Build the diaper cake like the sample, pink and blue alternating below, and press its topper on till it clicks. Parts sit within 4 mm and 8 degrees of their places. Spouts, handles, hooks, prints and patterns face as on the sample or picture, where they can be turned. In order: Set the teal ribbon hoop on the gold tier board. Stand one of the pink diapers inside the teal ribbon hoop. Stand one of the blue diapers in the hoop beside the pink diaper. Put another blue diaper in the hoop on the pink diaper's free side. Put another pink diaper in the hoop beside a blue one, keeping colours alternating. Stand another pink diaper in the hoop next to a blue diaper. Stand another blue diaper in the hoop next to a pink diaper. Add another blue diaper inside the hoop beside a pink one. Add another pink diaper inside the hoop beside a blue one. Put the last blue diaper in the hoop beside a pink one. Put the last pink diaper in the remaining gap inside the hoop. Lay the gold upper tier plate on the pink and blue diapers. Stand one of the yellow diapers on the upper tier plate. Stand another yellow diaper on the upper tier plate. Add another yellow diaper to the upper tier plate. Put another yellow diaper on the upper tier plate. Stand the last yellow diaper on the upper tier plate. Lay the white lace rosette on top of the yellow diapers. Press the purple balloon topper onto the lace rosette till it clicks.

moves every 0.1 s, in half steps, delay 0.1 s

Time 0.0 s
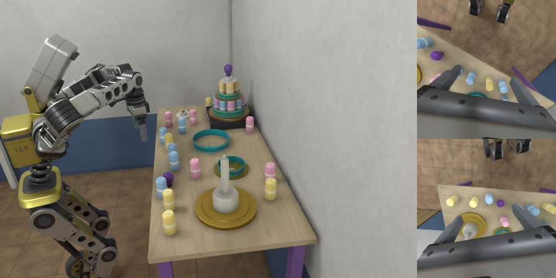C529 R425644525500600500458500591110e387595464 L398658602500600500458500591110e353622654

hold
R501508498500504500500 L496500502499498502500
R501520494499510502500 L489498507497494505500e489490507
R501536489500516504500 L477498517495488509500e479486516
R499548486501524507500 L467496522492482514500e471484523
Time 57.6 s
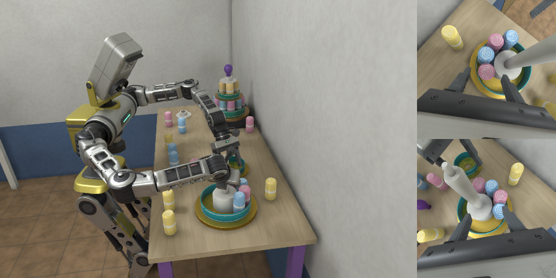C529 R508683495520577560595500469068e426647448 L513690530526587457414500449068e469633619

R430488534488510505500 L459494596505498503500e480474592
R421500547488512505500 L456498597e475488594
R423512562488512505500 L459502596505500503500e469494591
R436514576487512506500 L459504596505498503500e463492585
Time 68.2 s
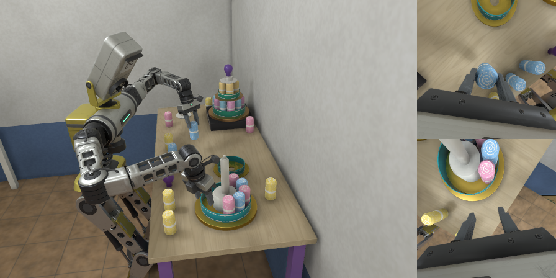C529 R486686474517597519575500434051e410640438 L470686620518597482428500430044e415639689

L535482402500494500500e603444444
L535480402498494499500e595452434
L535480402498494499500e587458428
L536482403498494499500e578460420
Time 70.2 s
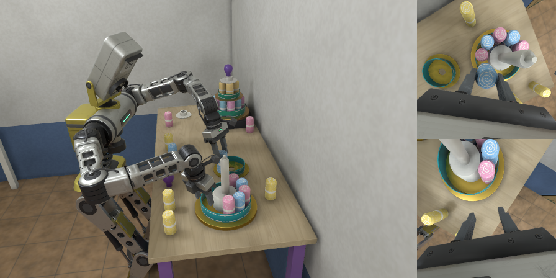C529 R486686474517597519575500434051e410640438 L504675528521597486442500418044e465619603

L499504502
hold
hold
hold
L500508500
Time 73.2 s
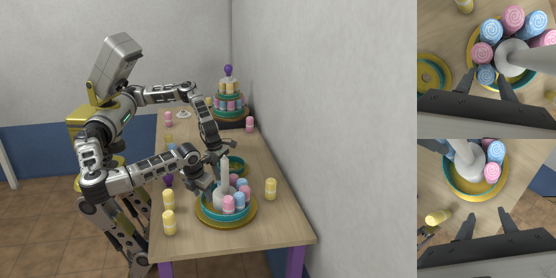C529 R484687480517597519576500435051e410640438 L503698528521597485442500418051e468631603

R466504593500490500500 L488462550497506498500
R464504599500490500500e529494514 L483476575496508495500
R463502601502490501500e536490518 L479486594496508495500e492474608
R462502600502488501500 L477494602498508496500e483480615
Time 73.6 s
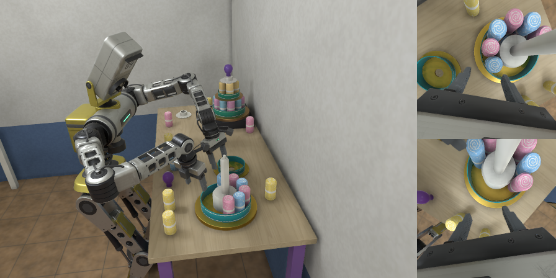C529 R477687500515597520581500441068e415639440 L501690539523596482439500421068e468625617

R463504598500488500500 L476500604498510496500e476492615
R464504599500490500500 L476502604496510495500e468500613
R464504599502490501500 L476502604496510495500e458504610
R464502599500490500500 L475500601496510495500
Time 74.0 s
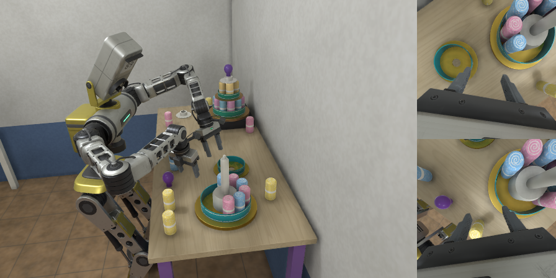C529 R468688522514597522585500448068e426638447 L496689562525594477434500425068e463622642

R464502599500490500500 L475502601498510496500
R464502599500488500500 L476502604497510498500
R463504598502488501500 L476502604495510497500
R463504598503490499500 L474500603496508495500
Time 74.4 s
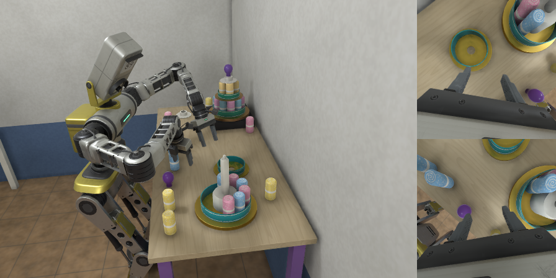C529 R461689544512597522589500455068e439637461 L490689584526592472428500431068e450626666

R464504599501490498500 L472500602496508495500
R464504599500490500500 L471500601495510497500
R464506599500488500500e535492596 L468500601495510497500
R466508593502490501500 L465500595498508496500
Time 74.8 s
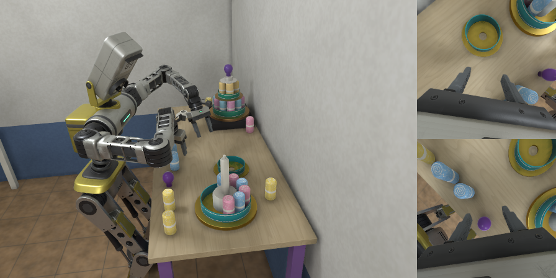C529 R452690566510597524593500462068e450637481 L484689607527590466423499436068e427635684

R469512583502492501500 L465502586498508496500
R476518562500492500500 L469502572497508498500
R486526536 L474500559497506498500
R494528515503498499500 L479500541498504499500
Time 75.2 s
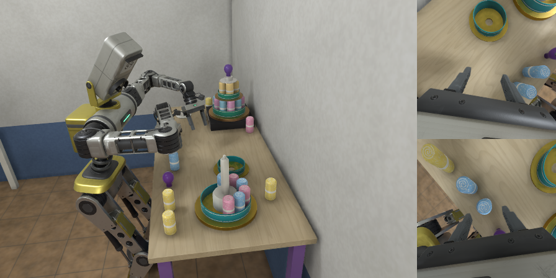C529 R446692584508597524595500469068e455637500 L476689626527588462419500441068e404644691

R498524503 L487500527500504500500e473520499
R500516500 L493500517500502500500
hold
hold
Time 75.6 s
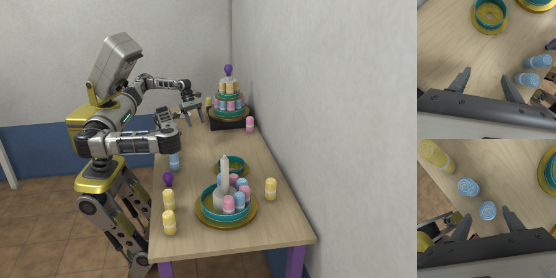C529 R445698586508596525595500470068e455640502 L473689632527587460418500443068e396648691

hold
hold
hold
R500512500 L492500514500502500500
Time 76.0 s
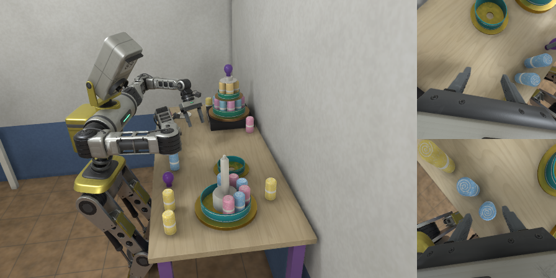C529 R445698586508596525595500470068e455640502 L473689633527588460418500443068e396648691

R500524500497500501500 L481500529
R500532500 L470502545500504500500
R502534501 L459502560500508500500
R500532500 L451500574500508500500
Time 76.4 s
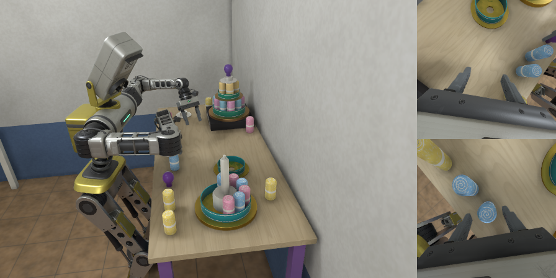C529 R445703586508597524595500470068e455642502 L468689640526587459416500446068e390651690

R500526500 L447500581500508500500e430532481
R500520500 L446502582500510500500e438530479
R500514500500500500474 L446502582500510500500e447522479
L445500584500510500500e455516482
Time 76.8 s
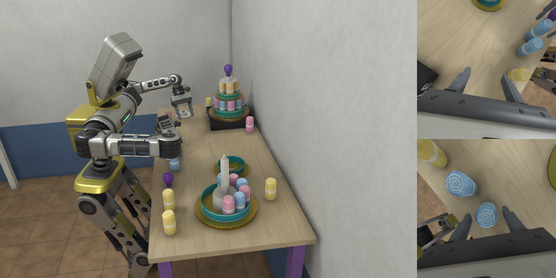C529 R445708586508597524595500470067e455645503 L456689658524587457413500452068e375658686

R500500500 L445500584500510500500e463512484
R500484500 L446502582500508500500e471506486
R501466498 L446502582501508503500e473488491
R507454488500506500496 L444502583501510503500e476462498
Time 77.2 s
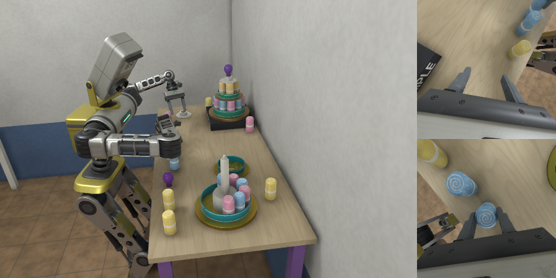C529 R445707586508597524595500470044e455645503 L444690676521587455410500457068e366660682

R516452472500514500500 L446502582500510500500e481454501
R530452448500520500500 L446502582500510500500e486454501
R541456427500524500500 L447504581500510500500e492454502
R548464415500528500500 L455508571500508500500e502460505
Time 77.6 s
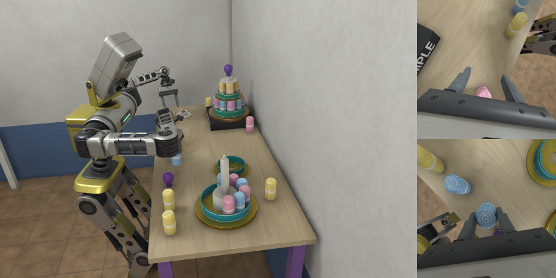C529 R450696577511597523591500459044e454639496 L432690695518586453407500464068e362652682

R550470411499528502500 L463514557502506501500e504468505
R550472411499528502500 L477522537502504501500e506472506
R550472411498528499500 L490528517
R549472410498528499500 L497526505
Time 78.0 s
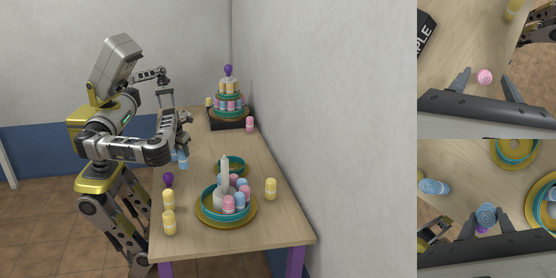C529 R461689558515597521580501440044e449636477 L425694705516587452405500468068e362644683

R549472410500528500500e460486433 L499520502
R551474410500528500500e458484440 Le500504500
R551474410500528500500
R550474411498528499500
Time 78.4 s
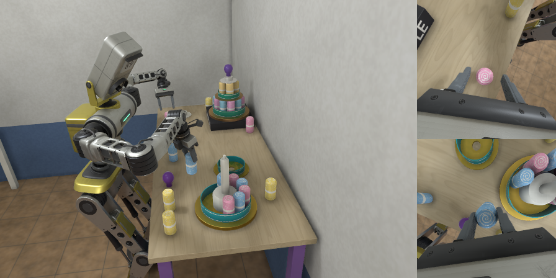C529 R472683538519597517565500424044e440633462 L425697706516587453405500468068e363644684

R549472410498528499500 L500500500
R549472410500528500500
R550472411500528500500 L500500500500502500500
R550474409500528500500
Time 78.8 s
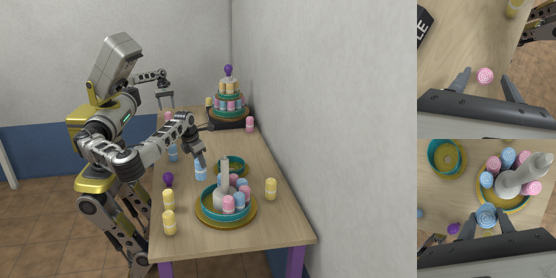C529 R483677518522597513548501412044e431632452 L425697706516587453405500468068e363645684

R549476410498528499500
R546482415498526499500
R540488429500522500500
R529502450500518500500
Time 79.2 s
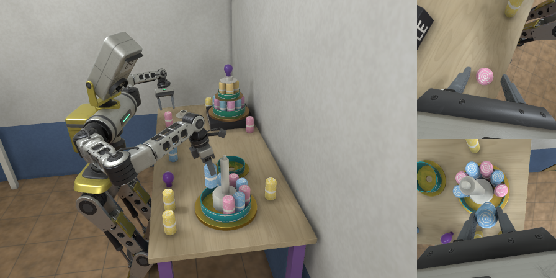C529 R493672499524597508529500404044e426632448 L425697706515587453405500469068e363645684

R517514470498512499500
R507520488
R502520497
hold
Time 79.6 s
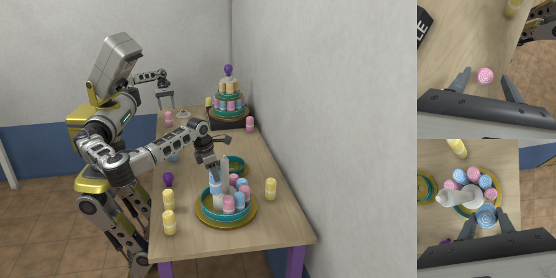C529 R496675493525597505522500402044e425633448 L425697706515587453405500469068e363645684

R499504502
hold
R500500500
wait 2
R500508500
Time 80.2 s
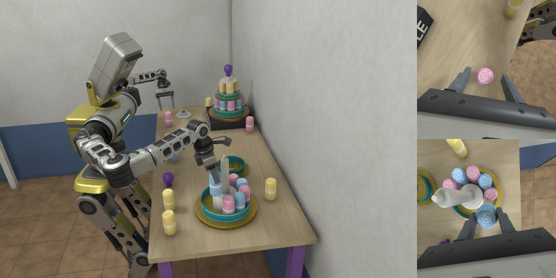C529 R496676493525597505522500402044e425633447 L425697706515587453405500469068e363645684

R500518500
R500528500
R500532500e500504500
R500542500
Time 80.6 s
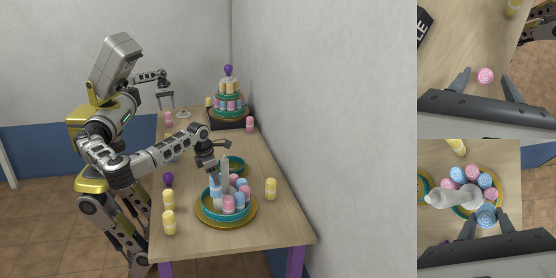C529 R496680493525597505522500402044e425635447 L425697706515587453405500469068e363645684

R500548500
R500554500
R500554500
R500554500
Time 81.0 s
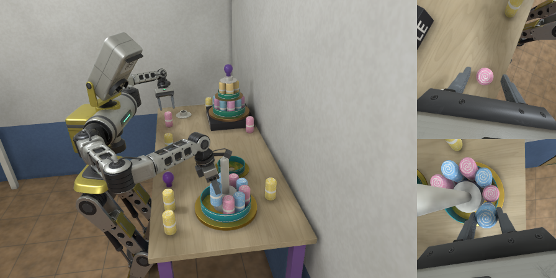C529 R496690493525597505522500402044e425638447 L425697706515587453405500469068e363645684

R500550500
R500538500
R500526500
R500518500
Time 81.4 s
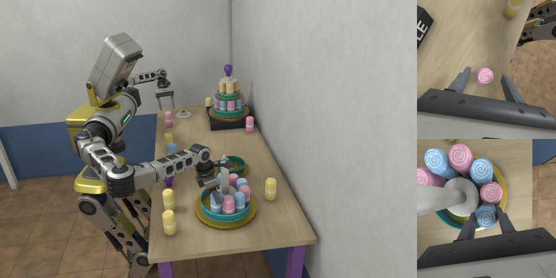C529 R496701493525597506522500402044e425642447 L425697706515587453405500469068e363645684

R500514500
hold
hold
R500500500
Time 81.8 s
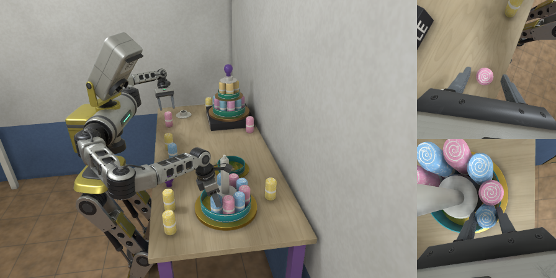C529 R496704493525597505522500402044e425644447 L425697706515587453405500469068e363645684

hold
R500500500500500500510 L500502500
R500500500500500500507 L500512500
R500498500 L500522500
R500486500 L500530500500498500500
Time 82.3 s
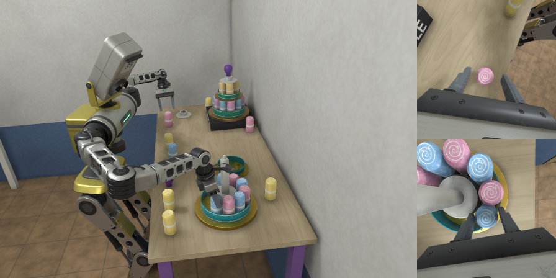C529 R496704493525597505522500402051e425644447 L425699706515587452405500469068e363645684

R500470500 L500536500
R501456498 L500532500
R504450493 L500524500
R511452472 L500518500
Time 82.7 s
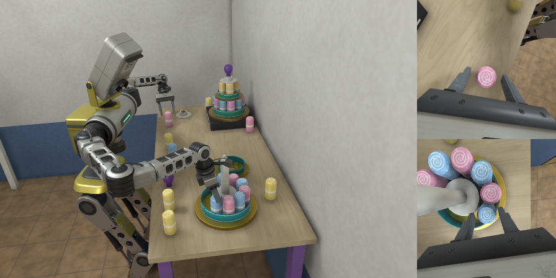C529 R497697493525597505522500402051e425642447 L425706706516587452405500468068e363647684

R521458450 L500514500500500500474
R530470434 L500508500
R534478427 L500500500
R528486435e500490500 L500484500
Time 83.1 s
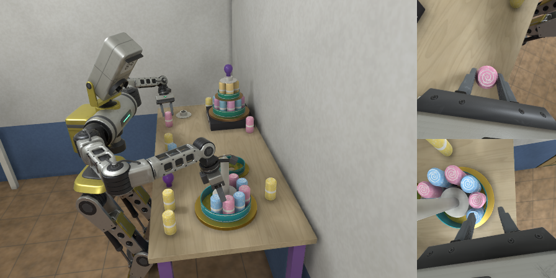C529 R502688481525597506522500402051e424639446 L425708706516587452405500468044e364647684

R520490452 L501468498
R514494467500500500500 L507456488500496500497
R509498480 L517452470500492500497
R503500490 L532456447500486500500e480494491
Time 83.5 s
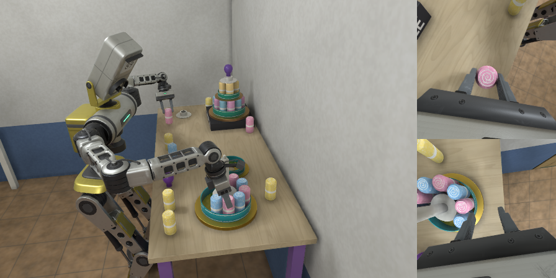C529 R506686471525597506522500402051e424637446 L426701704517587453406500466044e363645684

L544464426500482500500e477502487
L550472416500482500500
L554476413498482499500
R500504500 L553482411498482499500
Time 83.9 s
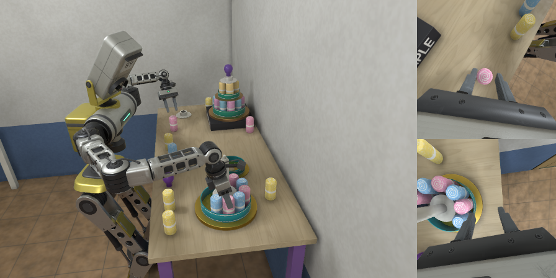C529 R506686471525597506522500403051e424637446 L436693688522587456411500454041e358644681

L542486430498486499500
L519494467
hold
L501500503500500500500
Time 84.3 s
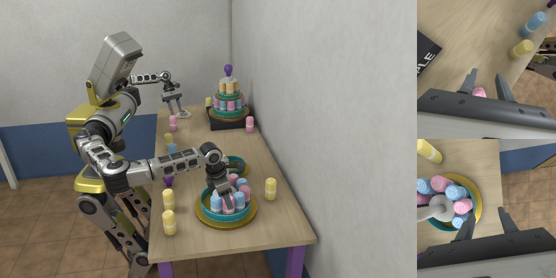C529 R506687471525597506522500402051e424637446 L443691676526587457415500447041e358643681

hold
hold
L495500509497504498527
L488498521493510496500
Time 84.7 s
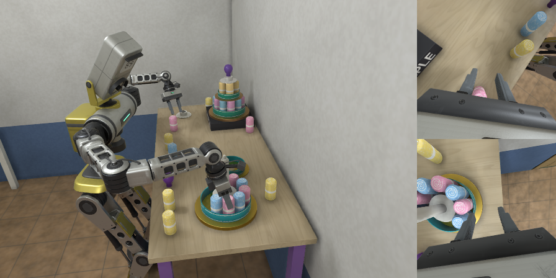C529 R506686471525597506522500402051e424637446 L443691676526587457415500448042e358643681

L480498535490514494500
L472498546488520493500
L470504549486522492500
L472510546485520494500
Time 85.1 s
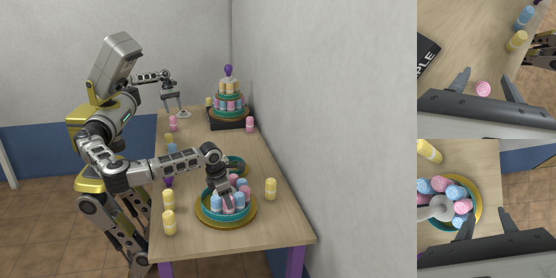C529 R506686471525597506522500402051e424637446 L438690685524581447409500459068e359644682

L481518530490516497500
L491524516494510499500
L497524505
L499520502
